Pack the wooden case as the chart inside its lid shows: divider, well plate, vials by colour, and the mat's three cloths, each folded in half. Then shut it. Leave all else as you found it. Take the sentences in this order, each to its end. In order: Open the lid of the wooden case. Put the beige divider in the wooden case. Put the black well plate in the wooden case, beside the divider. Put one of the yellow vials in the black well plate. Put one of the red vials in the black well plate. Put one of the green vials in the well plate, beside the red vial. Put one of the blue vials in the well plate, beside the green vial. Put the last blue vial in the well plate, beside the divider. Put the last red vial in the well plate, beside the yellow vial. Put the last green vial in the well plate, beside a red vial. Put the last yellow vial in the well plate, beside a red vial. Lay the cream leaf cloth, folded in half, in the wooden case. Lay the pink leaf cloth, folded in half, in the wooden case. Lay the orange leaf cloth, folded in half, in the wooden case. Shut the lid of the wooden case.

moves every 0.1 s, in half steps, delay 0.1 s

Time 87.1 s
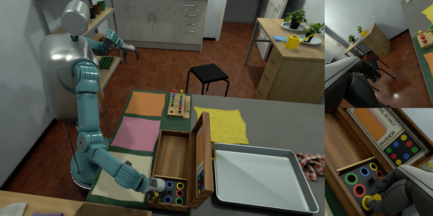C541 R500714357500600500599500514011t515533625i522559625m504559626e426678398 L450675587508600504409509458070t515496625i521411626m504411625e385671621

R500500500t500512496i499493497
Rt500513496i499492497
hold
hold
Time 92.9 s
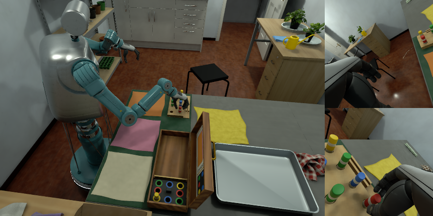C541 R534715503500600500599500514029t515525625i521568625m504568626e457693456 L450675587508600504409509458070t515496625i521411626m504411625e385671621

Rt500507500i500495500m500494500
Rt500506499i500492499m500494499
Rt500506500m500494500
Rt500501500i500494500m500499500
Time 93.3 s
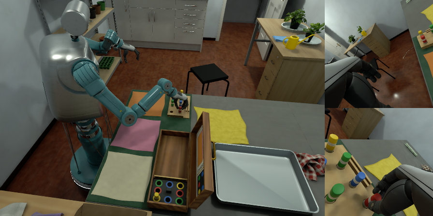C541 R534715503500600500599500514014t515533625i521562626m504561626e457693456 L450676587508600504409509458070t515496625i521411626m504411625e385671621

Rt500506498i499498499m500499499
Rt501511496i499495498m501498498
R500498500
R500476500
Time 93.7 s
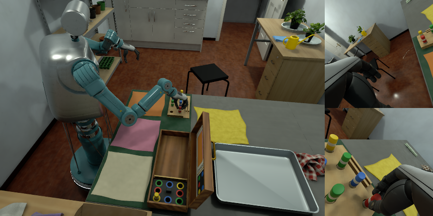C541 R534715503500600500599500514012t515534625i521561626m504560625e457693456 L450676587508600504409509458070t515496625i521411626m504411625e385671621

R500448498m500496499
R498426486
R497416470
R491434443
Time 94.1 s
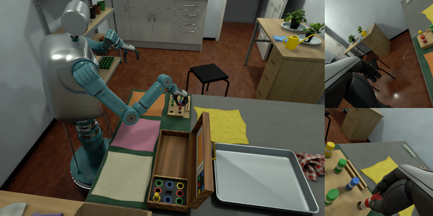C541 R534706502500600500599500514011t515534624i521561626m504561626e460691457 L450676587508600504409509458070t515496625i521411626m504411625e385671621

R489460419498502502500t501511497i500493497m500496498
R483484405t501512496i499492497
R481492402t501513496m500495498
R479496400
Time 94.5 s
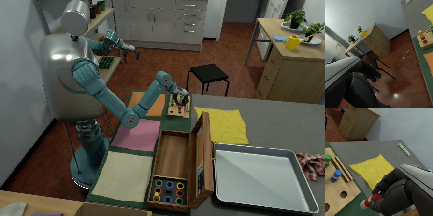C541 R532696487500600500599500513011t515534624i521560625m504560625e461690448 L450675587508600504409509459070t515496625i521411626m504411625e385671621

R481498400500500500500
R481498400m501496498
R482498399
R484500399
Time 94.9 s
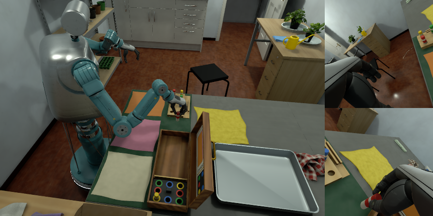C541 R527695465500600500599500514011t515535624i521561625m504560625e454691434 L450675587508600504409509458070t515496625i521411626m504411625e385671621

R486500399
R488500399
R490500398
R495500400
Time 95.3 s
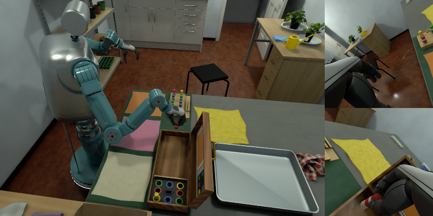C541 R525695444500600500599500514011t515535624i521561625m504560625e446690423 L450675587508600504409509459070t515496625i521411626m504411625e385671621

R497500400
R498500398
R500500397
R503500399
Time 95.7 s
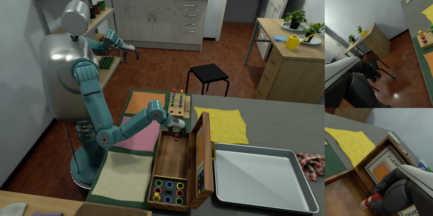C541 R524695422500600500599500514011t515535624i521561625m504560625e442687415 L450676587508600504409509458070t515496625i521411626m504411625e385671621

R503500399
R503500399e505478475
R503500399
R505500399
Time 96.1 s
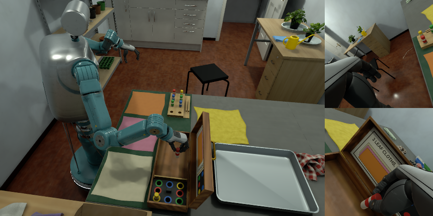C541 R524695401500600500599500514011t515535624i521561625m504560625e441683408 L450676587508600504409509458070t515496625i521411626m504411625e385671621

R504500397
R502500397
R501504401
R502520409
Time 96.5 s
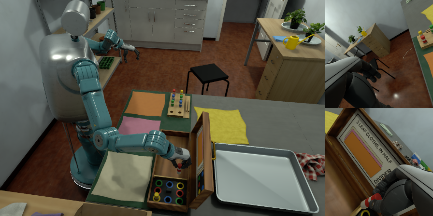C541 R525695379500600501599500514011t515535624i521561625m504560625e444675402 L450675587508600504409509459070t515496625i521411626m504411625e385671621

R503536423
R501546454
R500544484
R500528500
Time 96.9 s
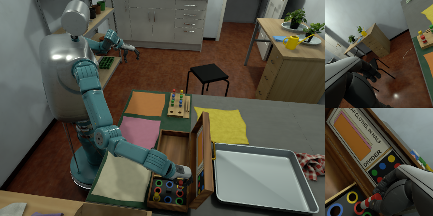C541 R526702363500600501599500514011t515535624i521561625m504560625e447669398 L450675587508600504409509459070t515496625i521411626m504411625e385671621

hold
hold
hold
R500502500
R500502502
